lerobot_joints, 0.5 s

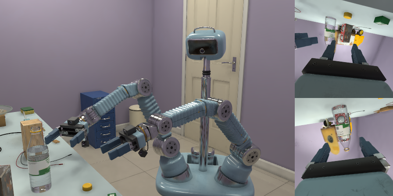R joints 51 -1 14 101 97 28 -120, 562 -533 122, 98 -11 -14, 11 99 0, 94. L joints -58 51 -17 63 -1 6 1, 599 -341 110, 68 -69 -25, 71 70 0, 52. Torso joints 239. Camera 1373 -66 463, -96 -18 -21, -18 98 -1
{"right_j1.pos": 50.6, "right_j2.pos": -1.1, "right_j3.pos": 14.2, "right_j4.pos": 100.8, "right_j5.pos": 96.9, "right_j6.pos": 27.9, "right_j7.pos": -120.4, "right_grip.pos": 100, "left_j1.pos": -58.0, "left_j2.pos": 51.3, "left_j3.pos": -17.2, "left_j4.pos": 62.7, "left_j5.pos": -1.2, "left_j6.pos": 6.4, "left_j7.pos": 0.6, "left_grip.pos": 55, "t1.pos": 239.3}

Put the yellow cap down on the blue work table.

{"right_j1.pos": 50.7, "right_j2.pos": -1.7, "right_j3.pos": 13.9, "right_j4.pos": 101.4, "right_j5.pos": 96.4, "right_j6.pos": 28.5, "right_j7.pos": -119.8, "right_grip.pos": 100, "left_j1.pos": -58.2, "left_j2.pos": 51.0, "left_j3.pos": -17.3, "left_j4.pos": 62.6, "left_j5.pos": -1.2, "left_j6.pos": 6.9, "left_j7.pos": 0.7, "left_grip.pos": 55, "t1.pos": 239.3}
